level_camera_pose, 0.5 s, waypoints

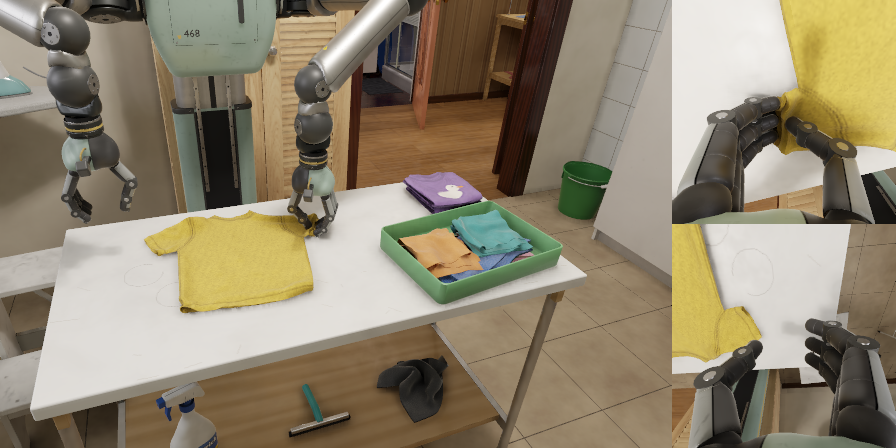R -427 455 805, 0 100 1, -94 1 -35, 49, tips 0 -35 145, 23 32 147, 0 32 147, -23 32 147. L -35 557 929, 0 100 0, -99 0 15, 7, tips 0 11 141, 23 -14 145, 0 -14 145, -23 -14 145. Base. Camera 1374, 2 51 86, 100 -3 0
R393614451500600501406501465049t500500500i500500500m500500500r500500500 L491639482500600500401500515007t500500500i500500500m500500500r500500500 B500500500

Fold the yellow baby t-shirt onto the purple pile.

L490640483500600500401500515000t500494499i500506499m500506499r500506499
